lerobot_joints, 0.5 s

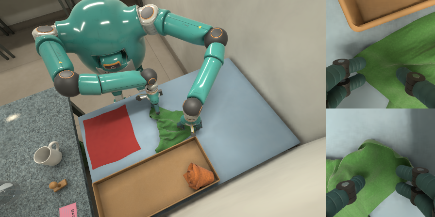R joints 125 12 -93 89 -91 72 100, 399 159 39, 16 1 -99, -99 -5 -16, 37, tips 0 -28 146, 12 26 147, -12 26 147. L joints 101 72 -84 92 -87 77 -60, 547 296 35, 0 4 -100, -22 -97 -4, 36, tips 0 28 146, 12 -26 146, -12 -26 146. Torso joints 402. Base. Camera 804 137 833, -44 7 -89, 25 97 -5
{"right_j1.pos": 124.5, "right_j2.pos": 12.2, "right_j3.pos": -93.1, "right_j4.pos": 88.6, "right_j5.pos": -91.0, "right_j6.pos": 72.3, "right_j7.pos": 100.5, "right_grip.pos": 29, "right_thumb_x.pos": 0.0, "right_thumb_y.pos": -27.7, "right_thumb_z.pos": 146.0, "right_index_x.pos": 11.5, "right_index_y.pos": 26.3, "right_index_z.pos": 147.0, "right_middle_x.pos": -11.5, "right_middle_y.pos": 26.0, "right_middle_z.pos": 146.7, "left_j1.pos": 100.6, "left_j2.pos": 72.1, "left_j3.pos": -83.7, "left_j4.pos": 92.2, "left_j5.pos": -87.3, "left_j6.pos": 77.0, "left_j7.pos": -60.1, "left_grip.pos": 29, "left_thumb_x.pos": 0.0, "left_thumb_y.pos": 27.6, "left_thumb_z.pos": 145.6, "left_index_x.pos": 11.5, "left_index_y.pos": -25.5, "left_index_z.pos": 146.3, "left_middle_x.pos": -11.5, "left_middle_y.pos": -26.1, "left_middle_z.pos": 146.5, "t1.pos": 402.4, "forward.pos": 0.0, "left.pos": 0.0, "turn_left.pos": 0.0}

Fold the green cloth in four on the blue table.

{"right_j1.pos": 123.9, "right_j2.pos": 12.0, "right_j3.pos": -93.7, "right_j4.pos": 89.0, "right_j5.pos": -91.9, "right_j6.pos": 71.7, "right_j7.pos": 101.3, "right_grip.pos": 29, "right_thumb_x.pos": 0.0, "right_thumb_y.pos": -27.3, "right_thumb_z.pos": 146.2, "right_index_x.pos": 11.5, "right_index_y.pos": 26.5, "right_index_z.pos": 146.9, "right_middle_x.pos": -11.5, "right_middle_y.pos": 26.6, "right_middle_z.pos": 146.8, "left_j1.pos": 99.9, "left_j2.pos": 71.6, "left_j3.pos": -83.8, "left_j4.pos": 91.6, "left_j5.pos": -87.7, "left_j6.pos": 76.3, "left_j7.pos": -60.2, "left_grip.pos": 29, "left_thumb_x.pos": 0.0, "left_thumb_y.pos": 27.7, "left_thumb_z.pos": 145.6, "left_index_x.pos": 11.5, "left_index_y.pos": -25.7, "left_index_z.pos": 146.3, "left_middle_x.pos": -11.5, "left_middle_y.pos": -26.2, "left_middle_z.pos": 146.4, "t1.pos": 402.4, "forward.pos": -0.1, "left.pos": 0.1, "turn_left.pos": 0.0}
